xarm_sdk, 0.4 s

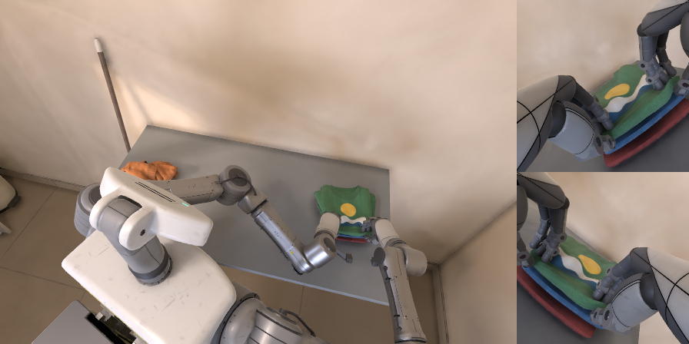R 649 -320 64, 23 29 -93, 74 57 36, 12, tips 16 36 134, 26 63 135, 6 64 135, -11 64 131. L 594 -208 64, 37 2 -93, -90 -26 -36, 10, tips 16 -37 135, 24 -62 135, 6 -63 136, -11 -63 131. Base. Camera -24 -280 1104, 52 34 -79, 56 -83 1
right.set_servo_cartesian([649.1, -320.0, 64.0, 158.7, -4.8, 129.7])
right.set_gripper_position(96)
right.move_thumb(16.1, 35.8, 134.4)
right.move_index(25.6, 63.5, 135.0)
right.move_middle(6.3, 64.0, 135.3)
right.move_ring(-11.4, 63.7, 131.3)
left.set_servo_cartesian([593.5, -208.5, 64.1, -158.8, -4.6, -75.9])
left.set_gripper_position(79)
left.move_thumb(16.2, -36.8, 134.7)
left.move_index(24.4, -62.0, 135.1)
left.move_middle(6.2, -63.4, 135.5)
left.move_ring(-11.4, -63.0, 131.3)
base.move(0.0, 0.0, 0.0)

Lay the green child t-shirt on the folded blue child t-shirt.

right.set_servo_cartesian([643.8, -322.2, 63.9, 159.6, -4.5, 129.6])
right.set_gripper_position(176)
right.move_thumb(15.8, 31.9, 134.4)
right.move_index(24.6, 68.8, 135.8)
right.move_middle(6.3, 70.2, 135.1)
right.move_ring(-11.4, 68.9, 131.3)
left.set_servo_cartesian([588.1, -211.6, 64.8, -159.5, -4.6, -75.8])
left.set_gripper_position(148)
left.move_thumb(16.1, -33.9, 134.5)
left.move_index(24.4, -67.2, 136.1)
left.move_middle(6.4, -69.8, 135.3)
left.move_ring(-11.4, -68.1, 131.3)
